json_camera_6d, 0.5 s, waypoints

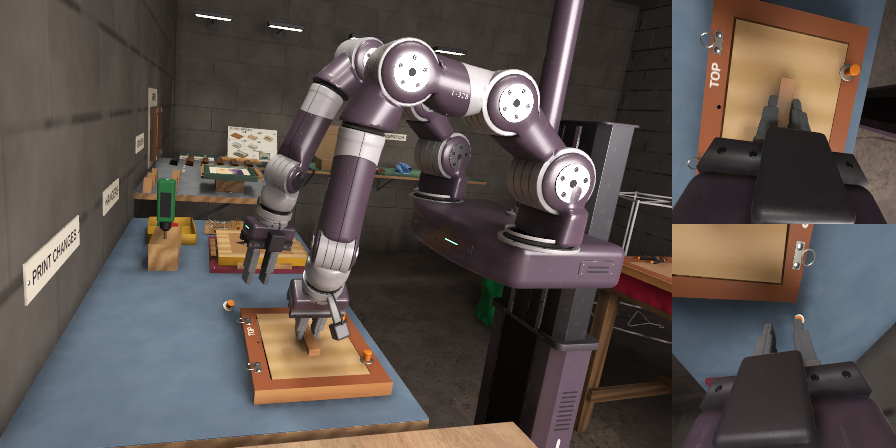R -165 108 985, -30 91 28, -81 -9 -58, 28. L -53 193 875, -22 70 68, 96 4 28, 19. Base. Camera 1310, 10 -97 -22
{"right": {"position": [-0.165, 0.108, 0.985], "rotation": [0.507, 0.402, -0.762, -0.808, -0.085, -0.583], "gripper": 0.028}, "left": {"position": [-0.053, 0.193, 0.875], "rotation": [-0.166, -0.715, 0.679, 0.961, 0.037, 0.275], "gripper": 0.019}, "base": [0.000, 0.000, 0.000]}

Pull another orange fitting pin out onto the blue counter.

{"right": {"position": [-0.067, 0.119, 0.972], "rotation": [0.414, 0.109, -0.904, -0.866, -0.258, -0.428], "gripper": 0.034}, "left": {"position": [-0.053, 0.201, 0.878], "rotation": [-0.169, -0.713, 0.681, 0.961, 0.034, 0.274], "gripper": 0.000}, "base": [0.000, 0.000, 0.000]}
